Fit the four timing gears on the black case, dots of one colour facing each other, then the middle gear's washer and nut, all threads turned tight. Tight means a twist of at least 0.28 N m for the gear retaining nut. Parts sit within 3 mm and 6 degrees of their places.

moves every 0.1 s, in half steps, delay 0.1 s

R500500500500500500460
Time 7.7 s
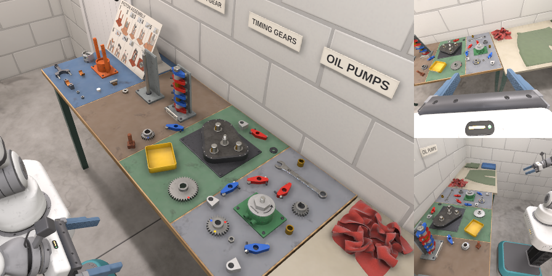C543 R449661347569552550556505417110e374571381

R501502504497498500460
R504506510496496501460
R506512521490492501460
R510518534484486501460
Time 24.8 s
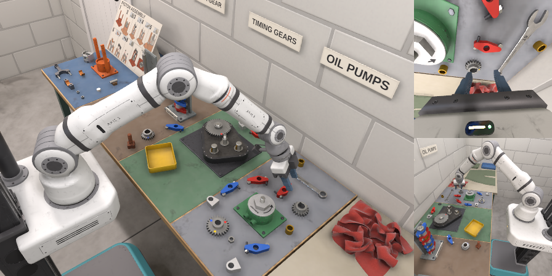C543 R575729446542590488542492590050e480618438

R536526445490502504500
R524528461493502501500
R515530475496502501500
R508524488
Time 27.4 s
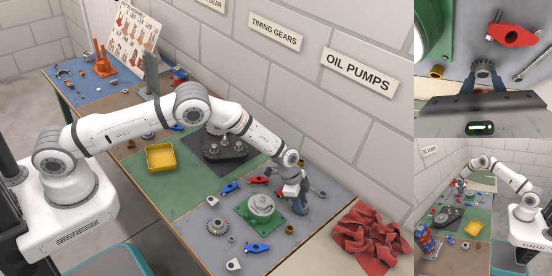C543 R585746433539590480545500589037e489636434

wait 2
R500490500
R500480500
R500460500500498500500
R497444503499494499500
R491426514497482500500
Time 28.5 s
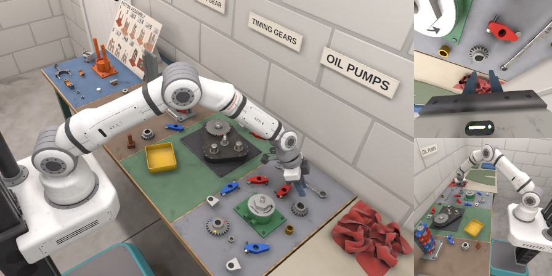C543 R582728437542589484529503596028e482620434

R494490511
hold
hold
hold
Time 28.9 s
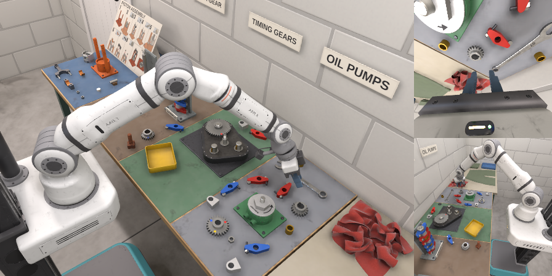C543 R579723442544589488511507599028e479616435

R502504496500502500522
R504514493503506500500
R508526485506512500500
R512536478508518500500
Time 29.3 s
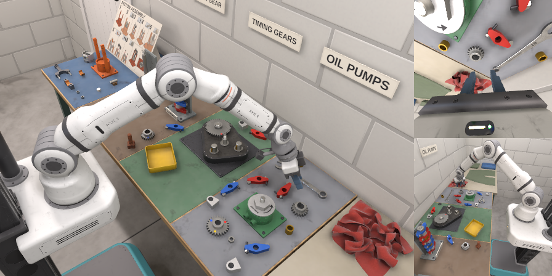C543 R579724441544589488513507599038e480617435

R517544474507522499500
R517548474507522499500
R514542476504520499500
R512532478501518499500
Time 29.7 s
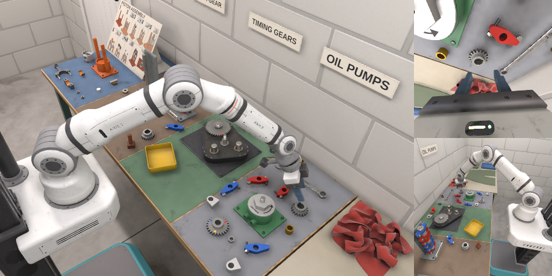C543 R582733436542590487527502596050e484625433

R508522485501512499500
R503514492501506499500
hold
hold
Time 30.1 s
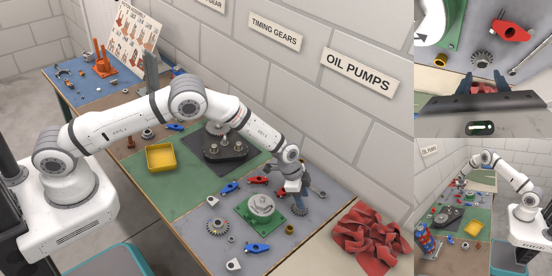C543 R584738433541590484536500593050e487630432

hold
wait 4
R500504500
R500510500
R500520500
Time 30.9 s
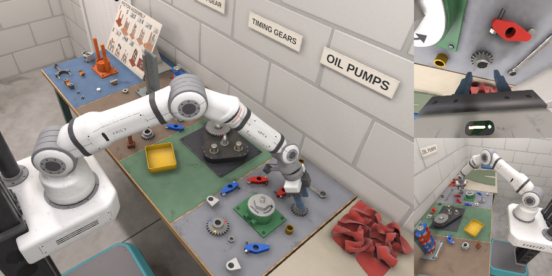C543 R584738433541590484536500593050e487630432

R500526500
R500526500
R500520500
R499514501
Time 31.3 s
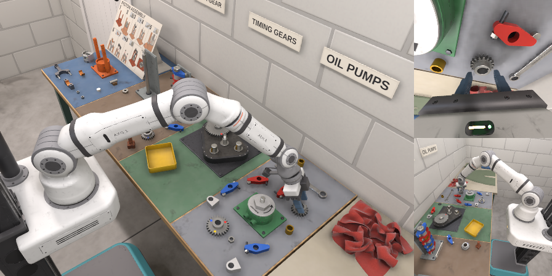C543 R584743433541590484536500593050e488633432

R499510501
R500504500
hold
R499498499500502500478
